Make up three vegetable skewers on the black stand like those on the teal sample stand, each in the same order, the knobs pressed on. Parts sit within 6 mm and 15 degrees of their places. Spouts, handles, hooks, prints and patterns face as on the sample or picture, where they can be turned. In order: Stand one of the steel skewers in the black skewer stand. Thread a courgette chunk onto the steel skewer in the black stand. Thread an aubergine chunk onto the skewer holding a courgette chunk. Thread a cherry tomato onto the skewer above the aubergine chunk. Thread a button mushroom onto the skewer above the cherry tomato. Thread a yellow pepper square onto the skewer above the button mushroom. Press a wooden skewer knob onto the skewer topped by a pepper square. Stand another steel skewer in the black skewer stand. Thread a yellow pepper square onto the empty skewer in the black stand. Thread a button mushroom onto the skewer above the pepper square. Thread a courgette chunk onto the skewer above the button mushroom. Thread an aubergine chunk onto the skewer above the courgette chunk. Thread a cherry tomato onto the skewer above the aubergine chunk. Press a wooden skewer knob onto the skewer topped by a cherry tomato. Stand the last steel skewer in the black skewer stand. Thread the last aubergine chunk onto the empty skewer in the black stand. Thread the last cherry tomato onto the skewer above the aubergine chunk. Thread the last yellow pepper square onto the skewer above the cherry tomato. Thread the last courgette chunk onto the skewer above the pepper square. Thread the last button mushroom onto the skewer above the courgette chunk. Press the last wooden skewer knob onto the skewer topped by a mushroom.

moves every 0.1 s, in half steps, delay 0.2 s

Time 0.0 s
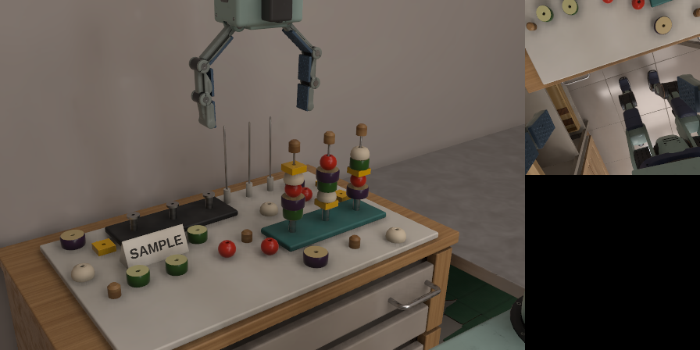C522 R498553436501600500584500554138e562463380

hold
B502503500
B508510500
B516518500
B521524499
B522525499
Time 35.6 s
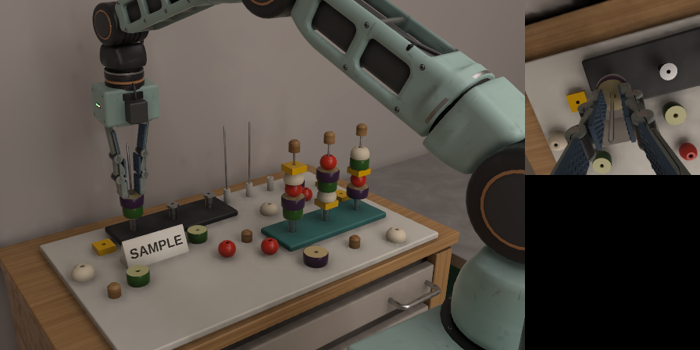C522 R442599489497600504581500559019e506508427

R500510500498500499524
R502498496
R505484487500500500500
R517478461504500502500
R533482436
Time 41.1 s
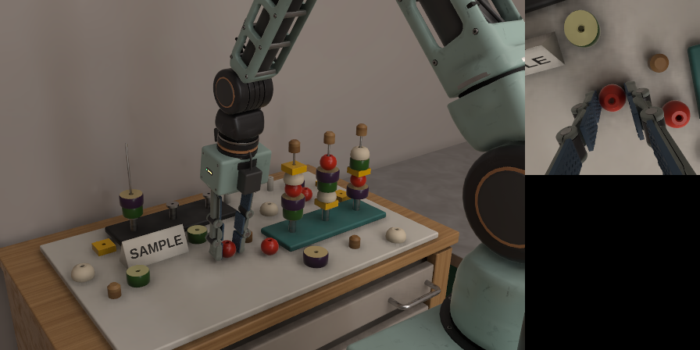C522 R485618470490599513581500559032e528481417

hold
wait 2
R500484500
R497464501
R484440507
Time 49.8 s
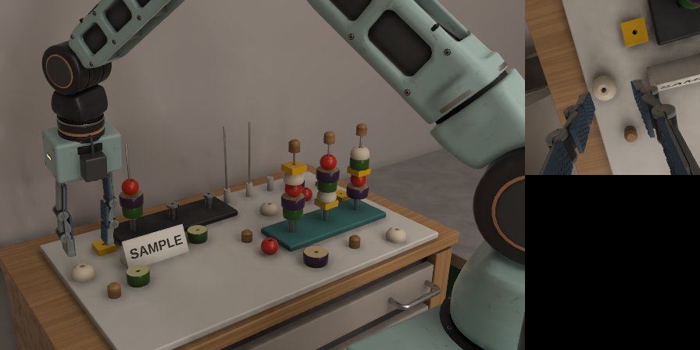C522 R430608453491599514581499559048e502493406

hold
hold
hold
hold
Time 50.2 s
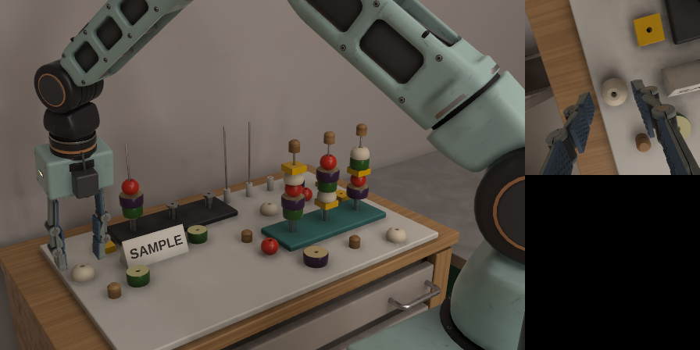C522 R428612452490599514581500559048e500496406

hold
R500504500
R500510500
R500512500
R502512501
R502512501
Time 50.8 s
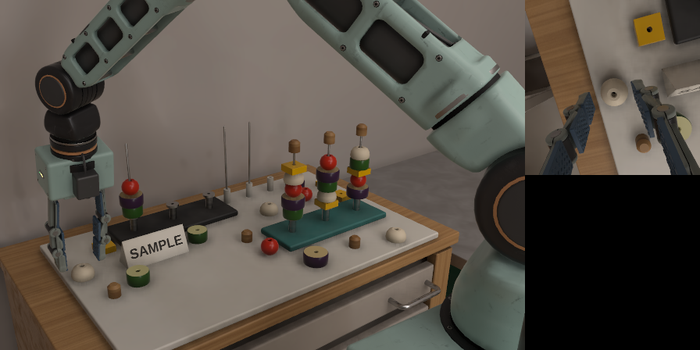C522 R428613452490599514581500559048e500496407

R502512501
R500512500
R500512500
R500512500
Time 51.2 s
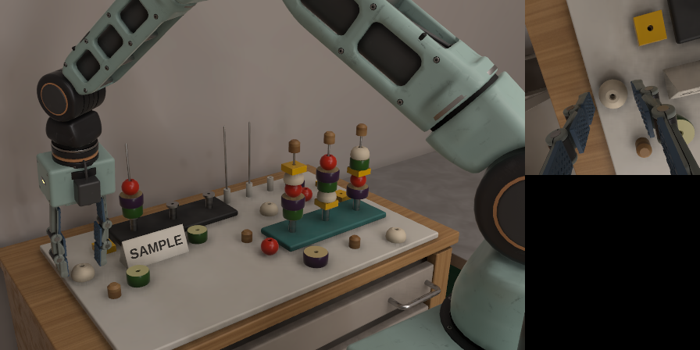C522 R429616452490599514581500559048e499497407

R500512500
R500510500
R500506500
hold
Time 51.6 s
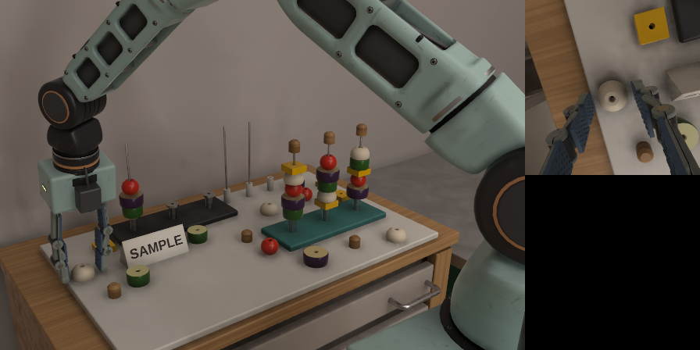C522 R429618453490599514581500559048e498499407

R500500500500500500490
hold
hold
hold
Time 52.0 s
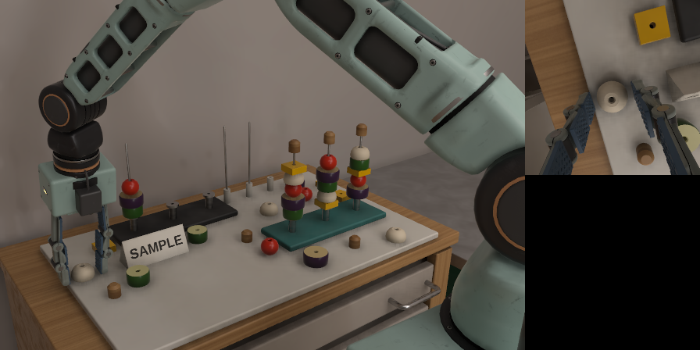C522 R429619453490599514581500559047e498499408

hold
hold
hold
R500500500500500500497
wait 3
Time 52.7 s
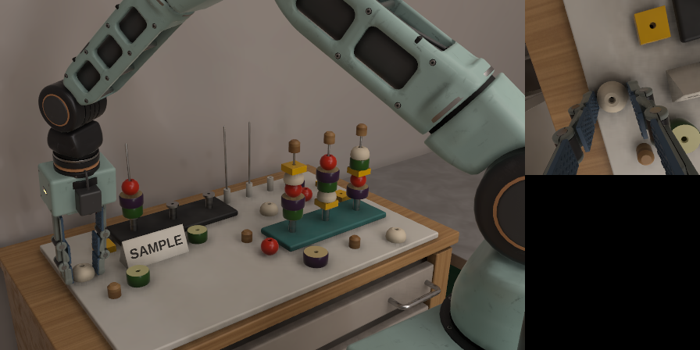C522 R429619453490599514581500559036e498499408

hold
R500500500500500500503
hold
R500500500500500500496
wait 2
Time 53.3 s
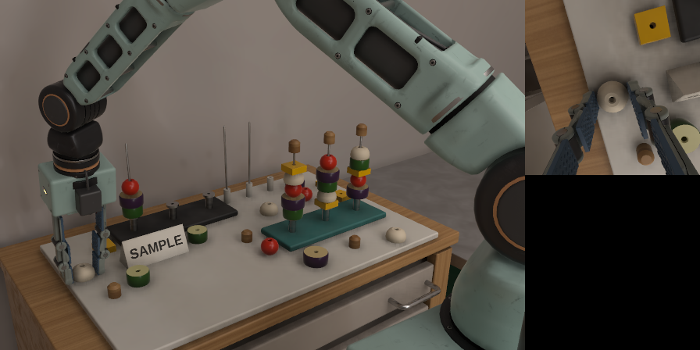C522 R429619453490599514581500559039e498499408

hold
hold
hold
R500484500
R502466501
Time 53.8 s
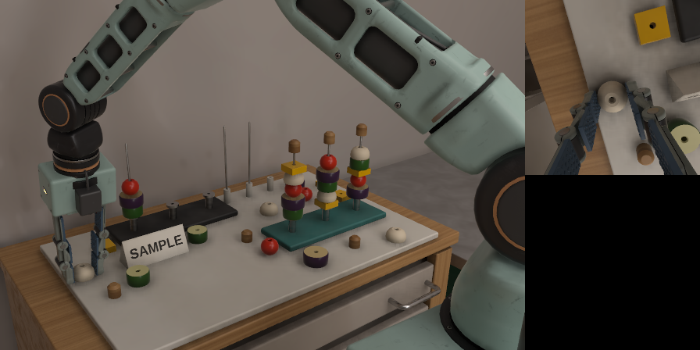C522 R429619453490599514581500559035e498499408

R503442506
R507424513
R509410525
R512408536
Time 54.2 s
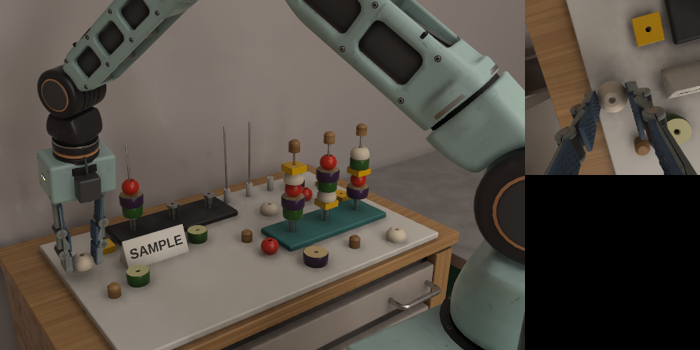C522 R429612453490598514581500559035e501496407

R516410550
R519418556
R522422564
R522426567
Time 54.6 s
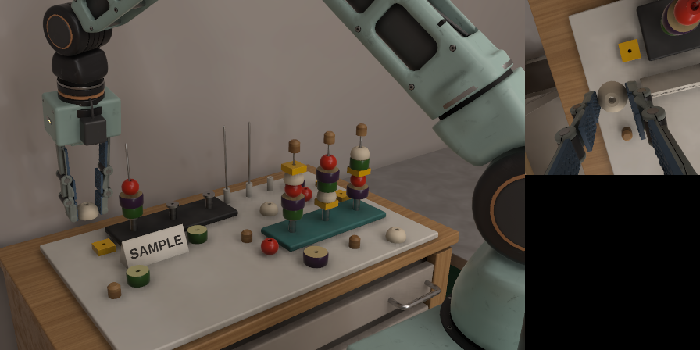C522 R431593460490598514581500559035e507489408

R521430569
R523434570
R522438567
R521448562
